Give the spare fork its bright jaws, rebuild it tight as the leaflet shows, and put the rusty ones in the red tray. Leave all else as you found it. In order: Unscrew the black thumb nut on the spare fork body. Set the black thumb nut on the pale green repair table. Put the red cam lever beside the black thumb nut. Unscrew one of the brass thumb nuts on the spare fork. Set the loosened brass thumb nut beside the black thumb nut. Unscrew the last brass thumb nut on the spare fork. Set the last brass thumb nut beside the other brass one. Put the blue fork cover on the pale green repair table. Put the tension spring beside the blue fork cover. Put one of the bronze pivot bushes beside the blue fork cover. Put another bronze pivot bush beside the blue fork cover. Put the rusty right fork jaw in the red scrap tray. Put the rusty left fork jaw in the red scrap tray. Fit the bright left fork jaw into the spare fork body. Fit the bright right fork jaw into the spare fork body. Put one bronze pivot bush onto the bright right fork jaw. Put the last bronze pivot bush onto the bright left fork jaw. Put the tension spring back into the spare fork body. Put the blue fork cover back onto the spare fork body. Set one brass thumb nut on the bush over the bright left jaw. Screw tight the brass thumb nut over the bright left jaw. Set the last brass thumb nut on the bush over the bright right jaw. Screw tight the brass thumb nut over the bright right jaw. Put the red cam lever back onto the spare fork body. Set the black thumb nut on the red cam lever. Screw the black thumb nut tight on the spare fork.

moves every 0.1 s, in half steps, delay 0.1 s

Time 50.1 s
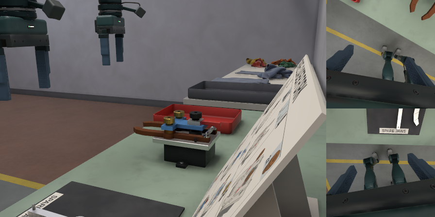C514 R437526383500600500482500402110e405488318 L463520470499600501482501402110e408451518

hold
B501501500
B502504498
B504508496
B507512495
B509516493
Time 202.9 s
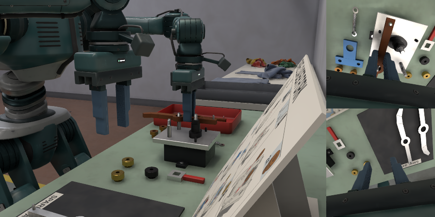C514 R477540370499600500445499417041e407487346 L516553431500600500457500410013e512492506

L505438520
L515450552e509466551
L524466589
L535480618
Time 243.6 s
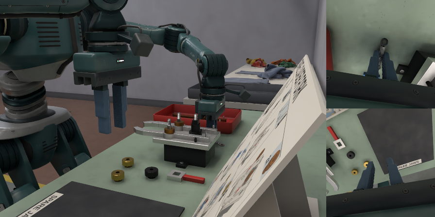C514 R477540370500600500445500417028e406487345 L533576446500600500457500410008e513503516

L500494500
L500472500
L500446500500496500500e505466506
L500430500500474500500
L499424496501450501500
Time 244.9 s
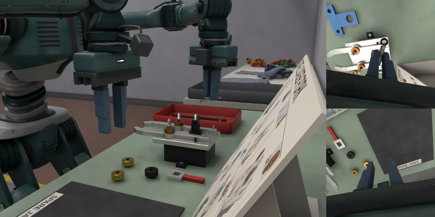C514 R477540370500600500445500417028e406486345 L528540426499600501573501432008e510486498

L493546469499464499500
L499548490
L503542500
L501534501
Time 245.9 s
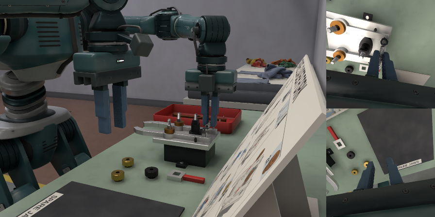C514 R477540370500600500445500417028e406486345 L527554417500600500590500456008e506492490

L503506503
L503510503
L501514501
L500514500
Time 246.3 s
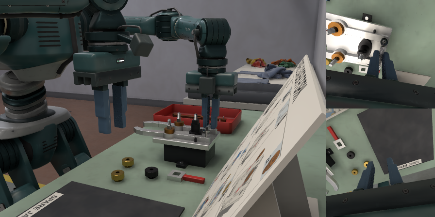C514 R477540370500600500445500417028e406486345 L527555418500600500590500456008e506493490

L500512500
L500510500
L500508500
hold
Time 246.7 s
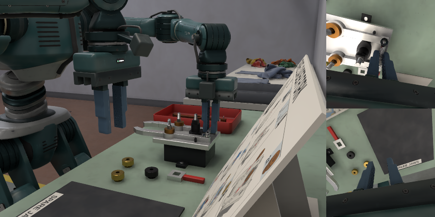C514 R477540370500600500445500417028e406486345 L527558418500600500590500456008e506495490

hold
L500504500500500500510
L500504500500500500509
hold
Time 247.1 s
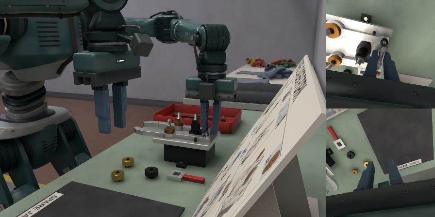C514 R477540370500600500445500417028e406486345 L527558418500600500590500456017e506495490

hold
L500488500
L500470500
L501452499
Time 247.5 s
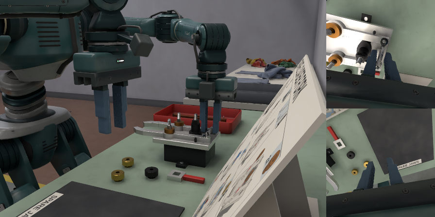C514 R477540370500600500445500417028e406486345 L527557418500600500590500456017e506495490

L500440500
L494440514500510500500
L486450540500530500500
L474466570500550500500
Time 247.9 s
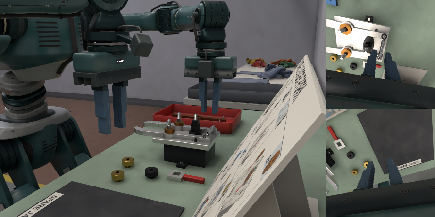C514 R477540370500600500445500417028e406486345 L526545420500600500587500451017e507488492

L463480593500566500500
L457496607500578500500
L456512611501580501500e519500613
L459536603501580501500e510510600
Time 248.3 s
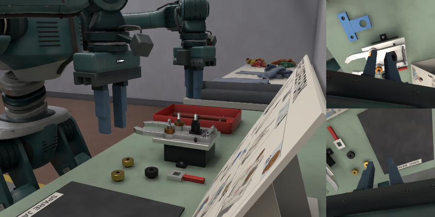C514 R477540370500600500445500417028e406486345 L518541440501600499552499415017e513485513

L464566588501580501500
L473586565501580501500
L484588539501580501500
L491578519501572499500
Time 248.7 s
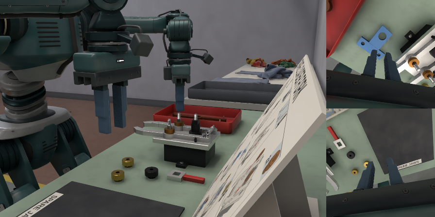C514 R477540370500600500445500417028e406487345 L511556457500600500494500400017e514491531

L495562507500560500500
L500540503500540500500
L501516501500518500500
hold
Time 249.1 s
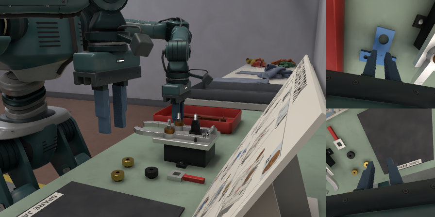C514 R477540370500600500445500417028e406487345 L510567459500600500457500410017e514497533

L500500500
hold
L500500500500498500534
hold
hold
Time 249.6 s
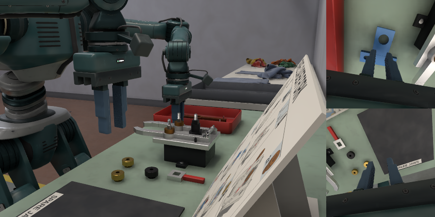C514 R477540370500600500445500417028e406487345 L510567459500600500457500410025e514497533

hold
hold
hold
L500506500
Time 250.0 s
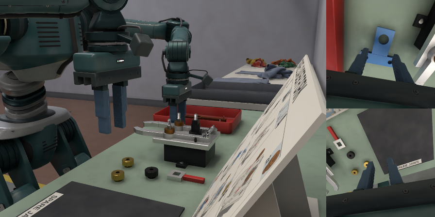C514 R477540370500600500445500417028e406487345 L510567459500600500457500410051e514497533

L499514499500502500500
L499524499
L500530500
L500532500
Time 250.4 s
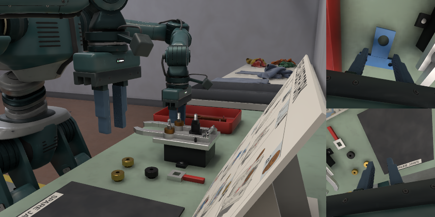C514 R477540370500600500445500417028e406487345 L510571459500600500457500410051e514499532

L500526500
L500516500
L500508500
hold
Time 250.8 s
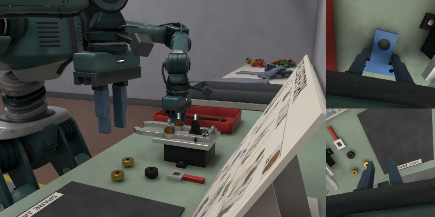C514 R477540370500600500445500417028e406487345 L510576459500600500457500410051e514501532

hold
hold
L500498500500500500480
hold
hold
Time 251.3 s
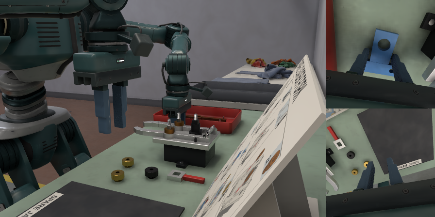C514 R477540370500600500445500417028e406487345 L510576459500600500457500410044e514501532

hold
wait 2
L500494500
L500484500
L500472500
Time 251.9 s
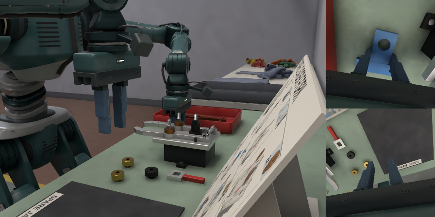C514 R477540370500600500445500417028e406487345 L510576459500600500457500410039e514501532

L499462499
L500444497
L500424497e503458500
L501404486e505446490
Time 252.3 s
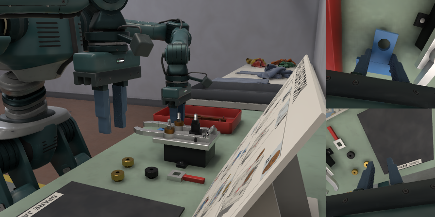C514 R477540370500600500445500417028e406487345 L510567459500600500457500410039e514497532

L503390468
L505398438
L507428404
L508464387
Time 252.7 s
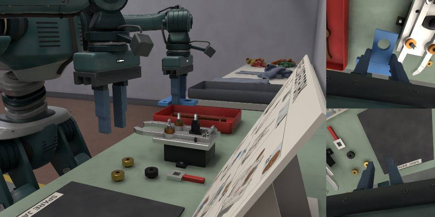C514 R477540370500600500445500417028e406487345 L511545451500600500457500410039e515486526

L506492388
L507512410500498500500
L505528438
L504528466
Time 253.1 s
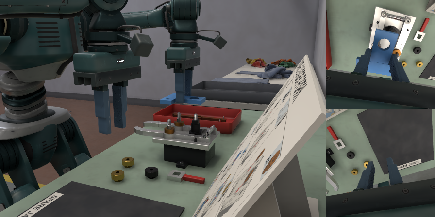C514 R477540370500600500445500417028e406487345 L513542429499600501457501410039e511485503

hold
L501502499499500499500
hold
hold
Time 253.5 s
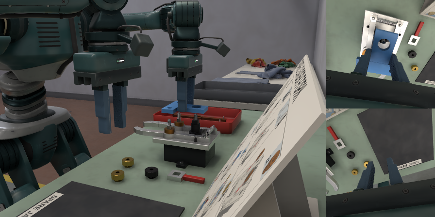C514 R477540370500600500445500417028e406487345 L513545424500600500457500410039e510487499

L500504500
L499508501
L499518501
L500526500
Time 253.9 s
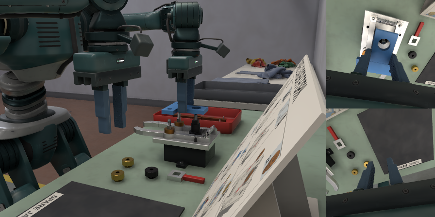C514 R477540370500600500445500417028e406487345 L513546424500600500457500410039e510488499

L500528500
L500524500
hold
L500504500
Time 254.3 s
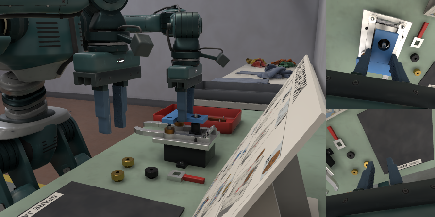C514 R477540370500600500445500417028e406487345 L513552424500600500457500410039e510490499

hold
hold
L499500499500502500500
L497504500
L497508500
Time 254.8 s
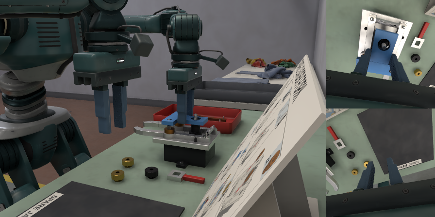C514 R477540370500600500445500417028e406487345 L513553424500600500457500410039e510491499

L500512500
L500512500
L500510500
L500506500
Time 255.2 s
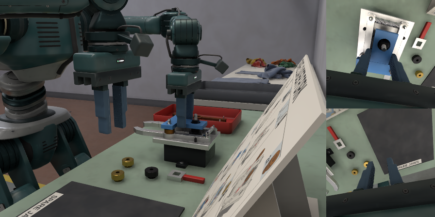C514 R477540370500600500445500417028e406487345 L513555424500600500457500410039e510492499

hold
hold
R500500500500500500514 L500502500500500500512
hold
hold
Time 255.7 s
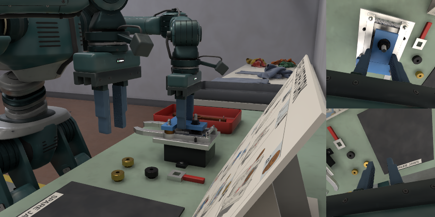C514 R477540370500600500445500417029e406487345 L513556424500600500457500410042e510492499

hold
L500490500
L500476500
R501500510500498500500 L501462501
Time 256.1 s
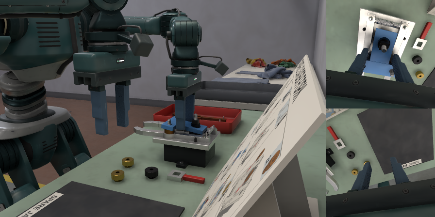C514 R477540370500600500445500417042e406487345 L513555424500600500456500410051e510492499

R501500531500492500500 L501452501
R502500555500486500500 L504444513
R502500579500480500500 L510438534500498500500
R504504599500478500500 L520444563500494500500
